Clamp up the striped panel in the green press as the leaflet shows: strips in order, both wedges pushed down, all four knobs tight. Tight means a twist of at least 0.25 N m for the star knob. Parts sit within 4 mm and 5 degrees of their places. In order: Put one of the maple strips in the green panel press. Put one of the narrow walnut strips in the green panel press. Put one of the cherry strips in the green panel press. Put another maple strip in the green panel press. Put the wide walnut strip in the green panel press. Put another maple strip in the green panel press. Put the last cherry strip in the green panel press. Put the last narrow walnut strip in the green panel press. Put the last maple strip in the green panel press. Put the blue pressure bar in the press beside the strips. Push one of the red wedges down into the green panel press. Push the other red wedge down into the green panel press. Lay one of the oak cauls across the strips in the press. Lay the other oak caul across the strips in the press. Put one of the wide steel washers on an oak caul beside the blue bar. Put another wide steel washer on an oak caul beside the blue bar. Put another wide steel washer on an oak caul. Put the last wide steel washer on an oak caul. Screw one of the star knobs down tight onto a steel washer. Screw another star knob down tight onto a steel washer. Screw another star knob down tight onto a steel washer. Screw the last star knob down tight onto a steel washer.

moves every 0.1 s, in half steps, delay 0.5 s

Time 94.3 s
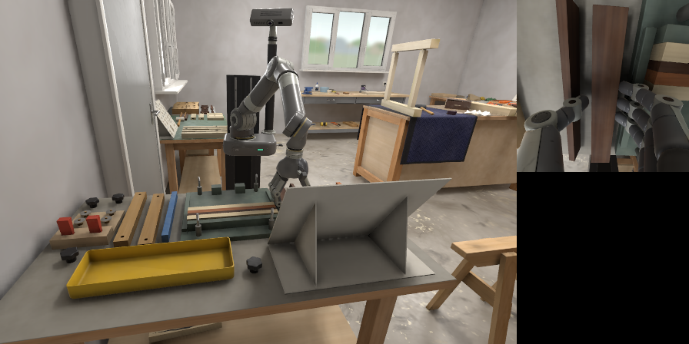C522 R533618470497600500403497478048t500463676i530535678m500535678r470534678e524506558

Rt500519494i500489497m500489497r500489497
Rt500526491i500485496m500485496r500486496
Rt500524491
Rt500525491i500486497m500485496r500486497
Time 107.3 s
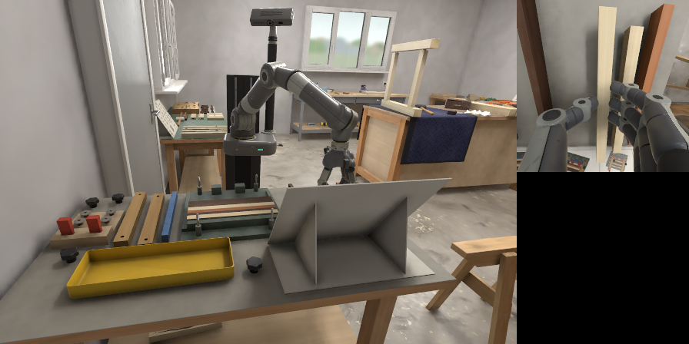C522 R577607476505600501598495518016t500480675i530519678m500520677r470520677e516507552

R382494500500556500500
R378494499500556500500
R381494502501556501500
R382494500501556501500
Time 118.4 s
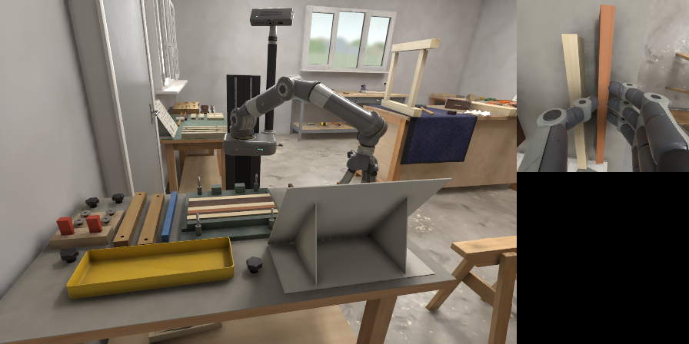C522 R601616485493600499598507518012t500481675i530516677m500517678r470517677e536522553

R390492494500540497500
R383494495500542497500e442444522
R383496495500544497500e446450524
R384494496500542497500e446456521
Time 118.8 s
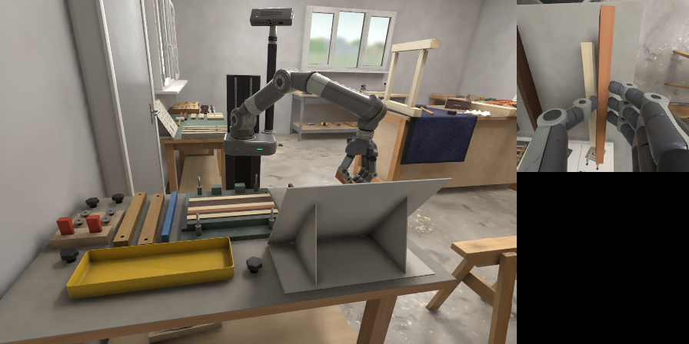C522 R594602485494600499599506509012t500481675i530516677m500517678r470517677e530513556

R381494496500542497500e448460522
R383496495500544497500
R383496495500544497500
R383494495499542499500
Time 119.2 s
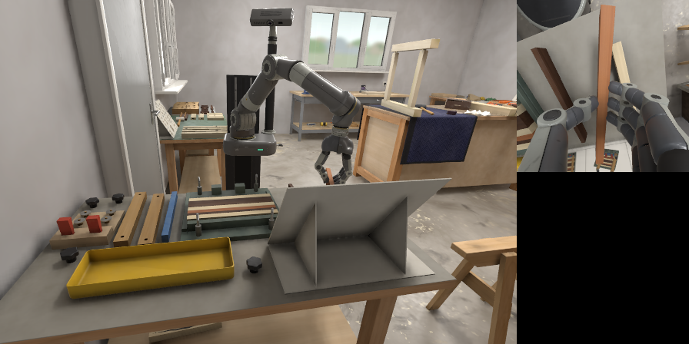C522 R565601484497600500596503472012t500481675i530516677m500517678r470517677e517500560

R383494495499542499500
R384494496499544499500
R383496495499544499500
R383496495497542500500i500487495
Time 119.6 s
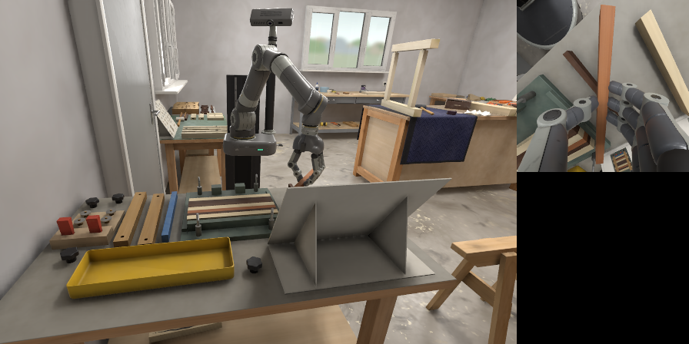C522 R542600482500600500584500445012t500481675i530516677m500517678r470517677e505492565

R383496495497542500500
R387496496497542500500
R391496495497540500500
R403500496497536500500
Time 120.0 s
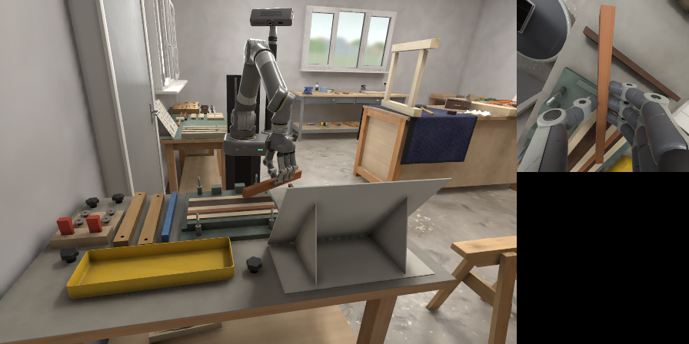C522 R516599481502600498561498421012t500481675i530516677m500517678r470517677e496487569

R434514498499524501500
R467526500500512500500
R486524499500506500500
R493512501
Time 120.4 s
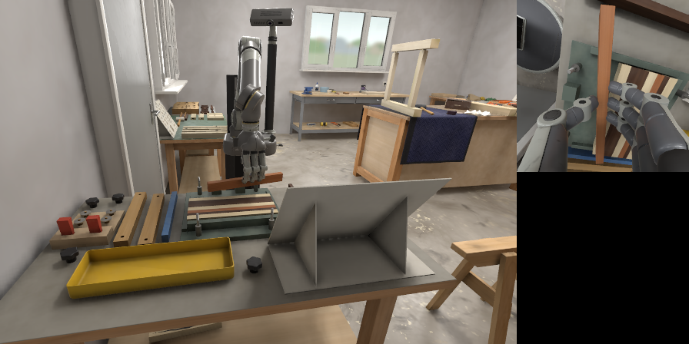C522 R487598480502600495529495404012t500481675i530516677m500516678r470517677e489485571

R496504501
hold
hold
hold
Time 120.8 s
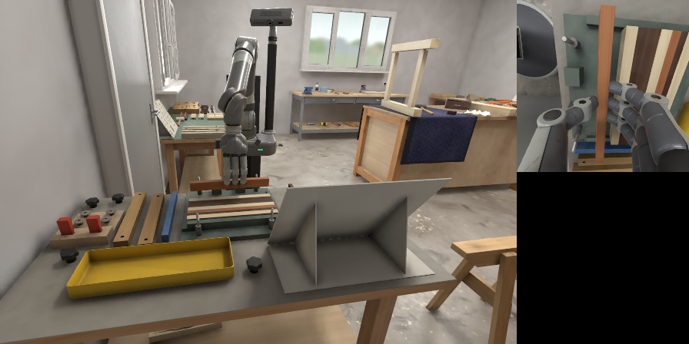C522 R480603479502600495519495402012t500481675i530516677m500516678r470517677e487486569

R500518500500502506500
R499536499498502510500
R500536497498500507500
R501524499498500504500
R503514503
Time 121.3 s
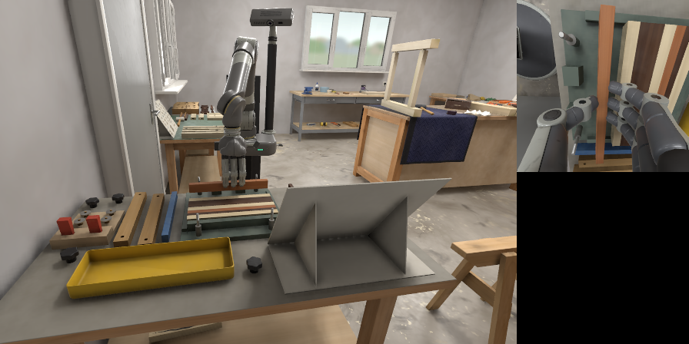C522 R480603479501600495519494402012t500481675i530516677m500516678r470517677e487486569

R507510502
R504512502500500494500
R500514500502500490500
R496508498
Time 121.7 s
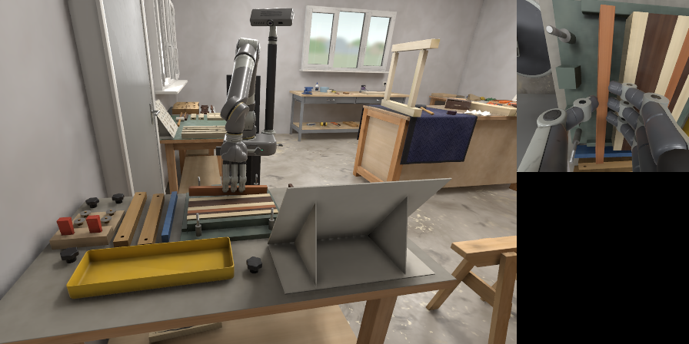C522 R479610479496600494519495402012t500481675i530516677m500516678r470517677e489488566

R499502499500500497500
hold
hold
R497500503t500517493i500490496m500490496r500491497
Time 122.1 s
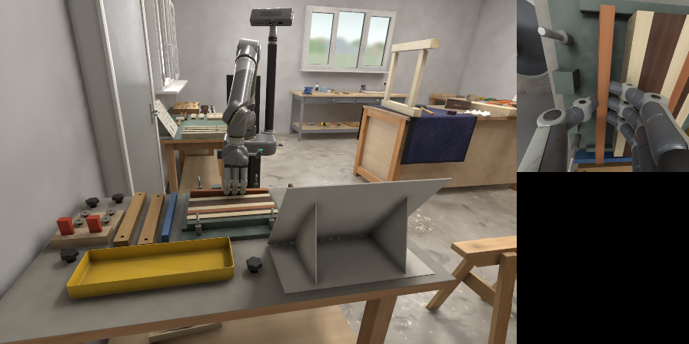C522 R480613479500600494518495402012t500481675i530516677m500516678r470517677e488489565

R497500505496500498500t500506498i500497499m500497499r500497499
R495498507487500498500t500499500i500501500m500501500r500501500
R493498507479500497500t500498500i500502500m500502500r500502500
R493500507473498494500t500497500i500503500m500503500r500503500
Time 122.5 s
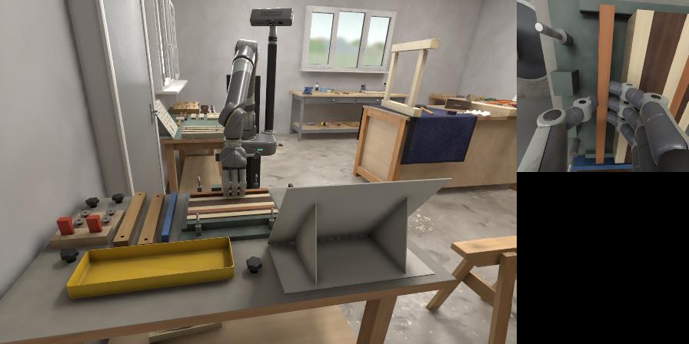C522 R480614479501600495518494402012t500481675i530516677m500516678r470517677e488489564

R490500509471498494500t500496500i500504500m500504500r500504500
R488498508471500494500t500487500i500513500m500513500r500512500
R491498508471500494500t500489500r500512500
R491498508472500496500
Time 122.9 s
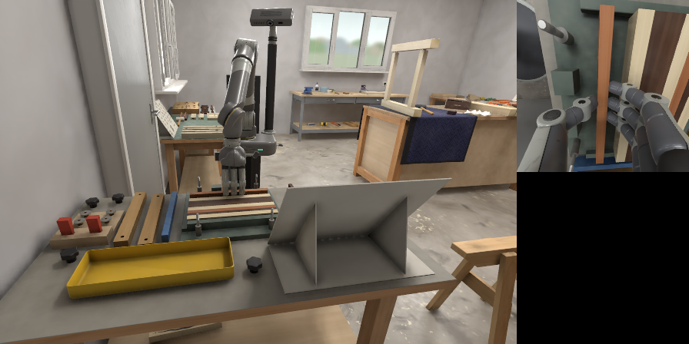C522 R479613480503599485518485403016t500479675i530518678m500518678r470519678e486486569

R490498506475500496500t500496500
R495500491483500496500e477498507
R500500473492500500500m500501500
R509502462497500500500
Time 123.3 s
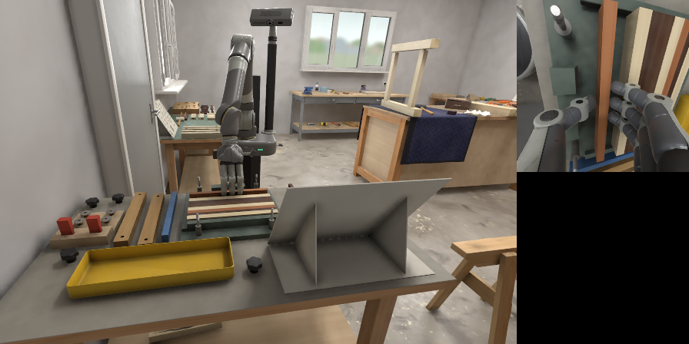C522 R477613481507593464518463409036t500470675i530529678m500529678r470528678e480481578

R508500458
R506500462
R507500469
R504498483
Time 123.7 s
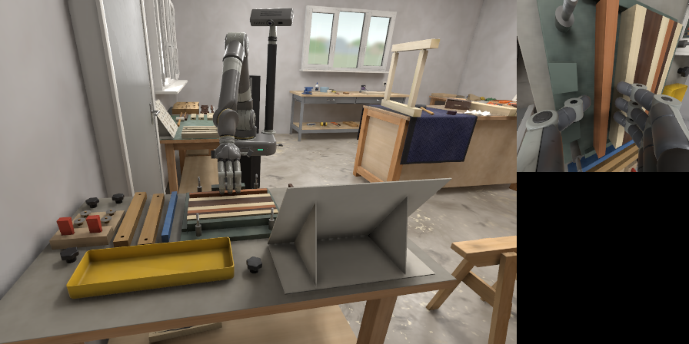C522 R476613480509587452517451414043t500466675i530532678m500532678r470532678e476481580

R500498494
Rt500500501
hold
hold
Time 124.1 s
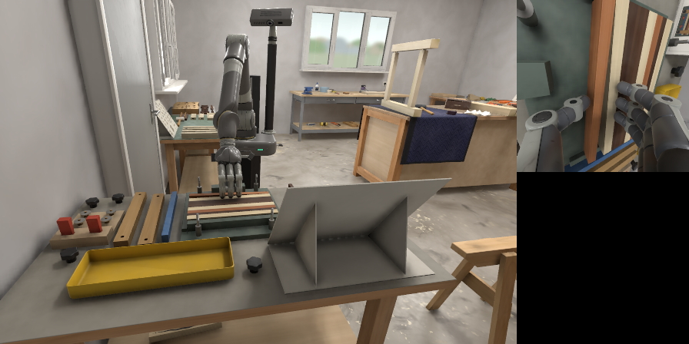C522 R478613471509587452517451414044t500465675i530532678m500532678r470532678e478483574

R501486501510498502500t500499500i500493500m500493500r500494500
R503472503522500504500t500503499i500500501m500499500r500500501
R508462500534504505500t500507498i500499500m500498499r500498500e542504490
R509458498539506505500t500509498i500499499m500499499r500499499e531514475
R514460495539514508500t500506500i500495500m500496500r500495500e535520467
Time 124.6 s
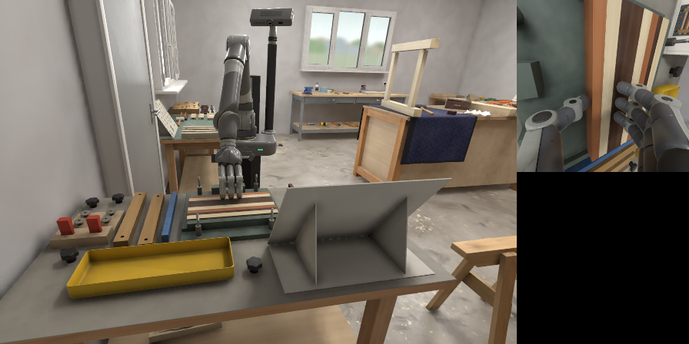C522 R478613470509587452517451414045t500464676i530532678m500532678r470532678e478483574

R550472496531534505500m500497501
R587488498521554503500t500502501i500496501m500497501
R605500498511566501500t500503501i500495500m500496500r500495500
R611506498506572500500t500504501m500495500
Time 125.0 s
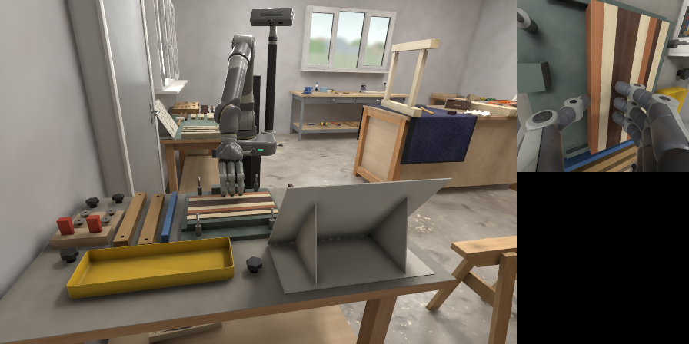C522 R479606471506595469517468407038t500468675i530530678m500529677r470530678e486485572

R610506501504572499500t500508498i500495499m500495499r500495499
R612506499503572497500t500518493i500490497m500490497r500491497
R609508499501572499500t500500501i500501500m500499500r500500501
R609508499501572499500t500495502i500503501m500502501r500502501
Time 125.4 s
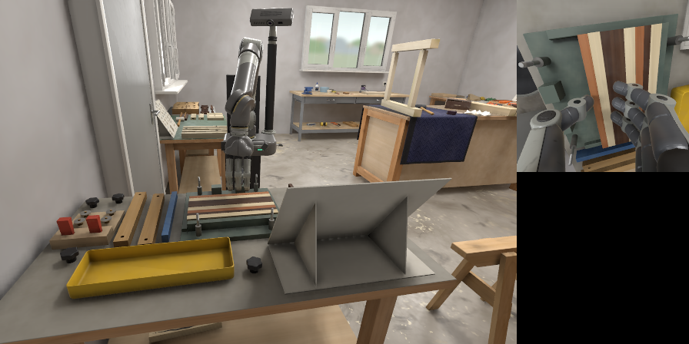C522 R492602470498599488487488402030t500473675i530525678m500526678r470526678e498489567

R611508498502570496500
R602506497502566496500
R579504499500552497500
R554504500499536499500
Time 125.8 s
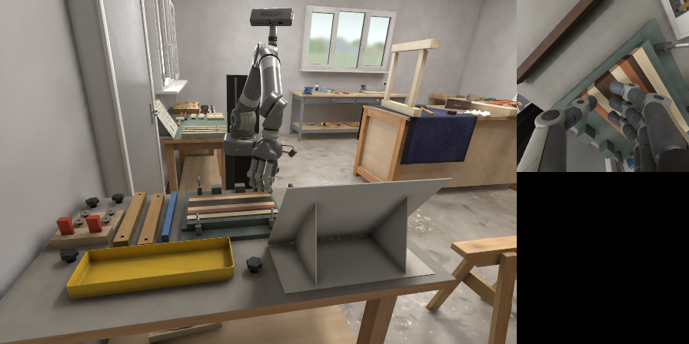C522 R517603470494600493436491424010t500484673i530517676m500518676r470518676e514495565

R530502500500522497500
R514502498500510497500
R504500499500504500500
R503498500
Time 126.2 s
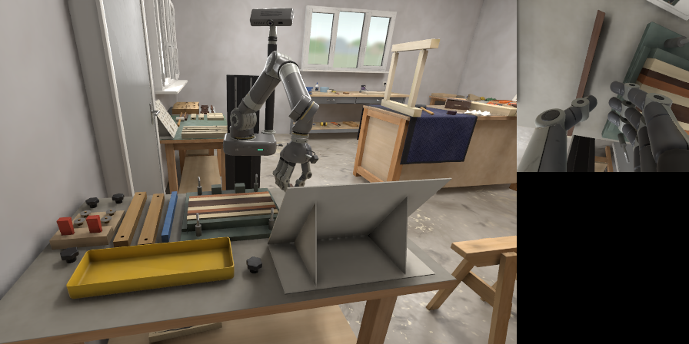C522 R542605470493600498405493470021t500477676i530521678m500521678r470521678e527504563

hold
hold
hold
R500520500
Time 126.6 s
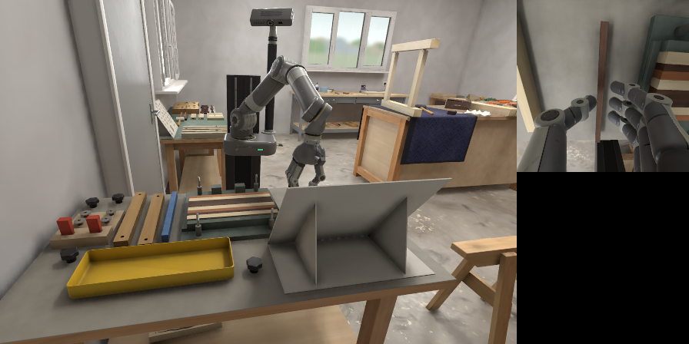C522 R547605470493600499402493481021t500477676i530521678m500521678r470521678e530506563

R501542501
R500548500
R500542500
R499532501499502499500
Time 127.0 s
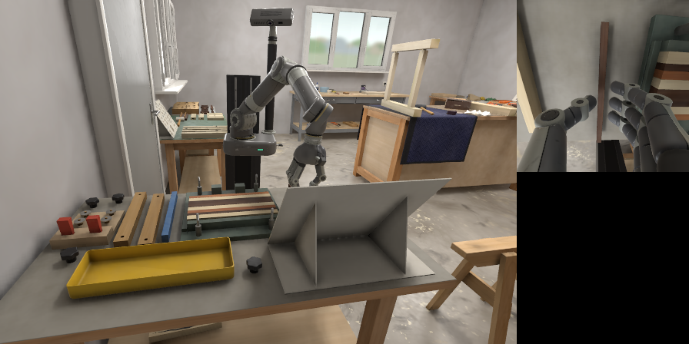C522 R547605470493600499402493481021t500477676i530521678m500521678r470521678e530506563

R499526501
R500514500
hold
hold
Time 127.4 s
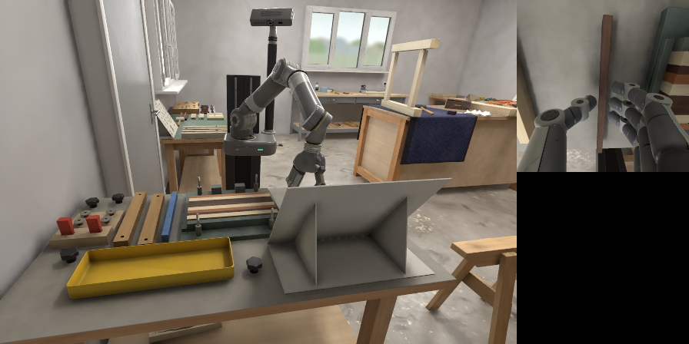C522 R547615470493600499402493481021t500477676i530521678m500521678r470521678e531509561

hold
hold
Rt500504500i500496500m500497500r500496500
Rm500496500
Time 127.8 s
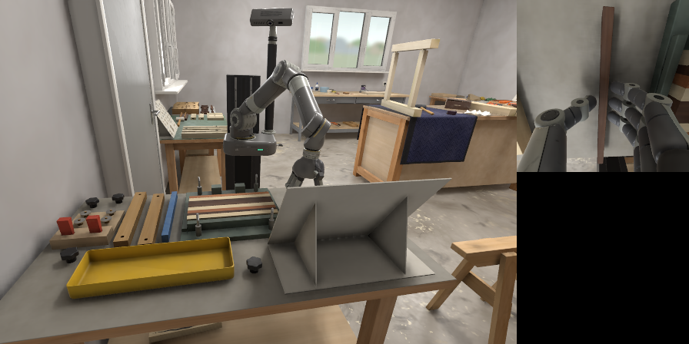C522 R547618470494600499402494481021t500477676i530521678m500521678r470521678e532510560

Rt500504500i500495500m500496500r500495500
Rt500504500i500495500m500496500r500495500
Rt500504500i500495500m500496500r500495500
Rt500501500i500500499m500501500r500500499
Rt500509496i500496498m500496498r500496498
Rt500519491i500491496m500492496r500491496
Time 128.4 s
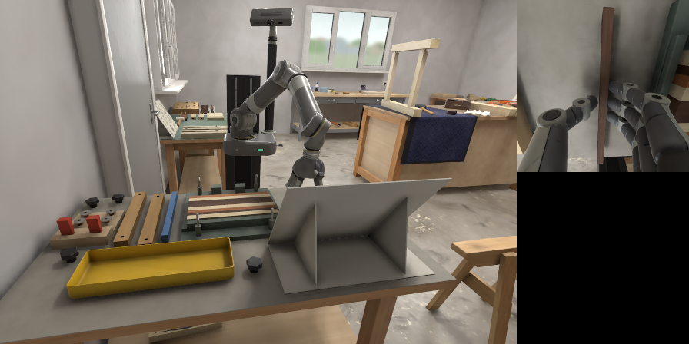C522 R547618470494600499402494481014t500480676i530517678m500518678r470518678e532510560

Rt500524488i500487495m500488495r500487495
Ri500487495r500487495
Ri500486495m500487495r500486495
hold
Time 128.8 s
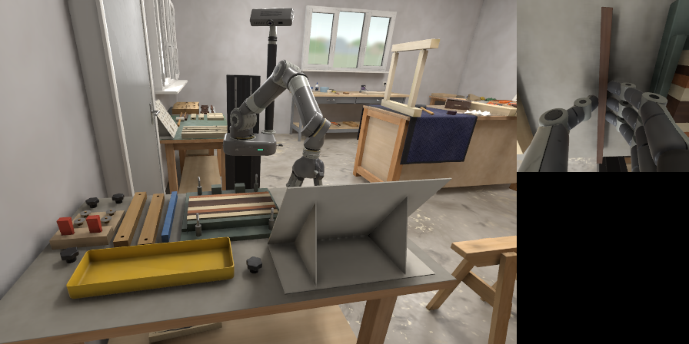C522 R547618470494600499402494481011t500482676i530516678m500516678r470516678e532510560

hold
R500470500
R500436500e495482515
R499408501500498500500
R491398502500494500500
R464410508501476501500
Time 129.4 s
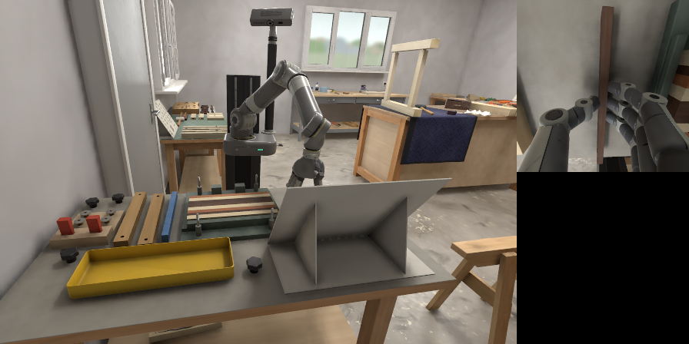C522 R547618470494600499402494481008t500484675i530515678m500515677r470515678e532510560

R431430513503456500500
R408462517501442499500
R397488519500434500500
R395498524501430501500
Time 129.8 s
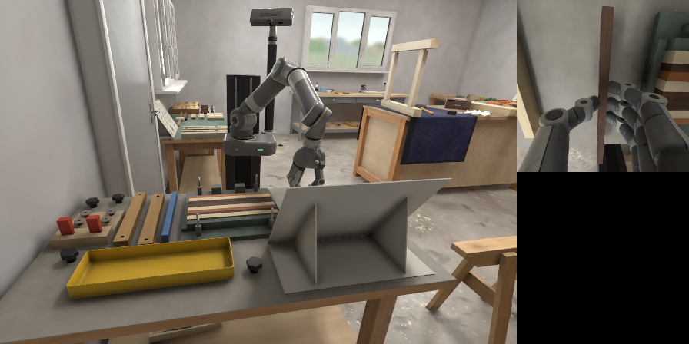C522 R547603470494600498402494480008t500484675i530515678m500515677r470515678e529504565

R394498522501430501500
R394498522500430500500
R394500522500430500500
R395500521501432501500
